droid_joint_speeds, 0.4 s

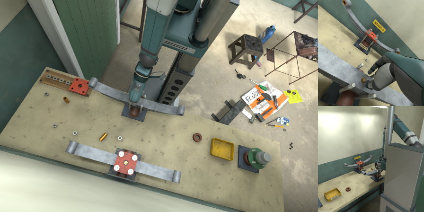R joints -80 46 132 -35 0, 123 429 135, 0 0 -100, 18 98 0, 12, tips 10 26 125, 16 62 126, 6 43 74. Torso joints 824. Base. Camera 83 741 866, -10 -41 -91, -95 -23 21

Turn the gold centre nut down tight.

[0.01, -0.03, 0.25, -0.22, 0.00, 0.95, 0.006, 0.004, -0.001, 0.000, 0.000, 0.000, 0.000, 0.000, 0.000, 0.000, 0.000, 0.000, 0.001]
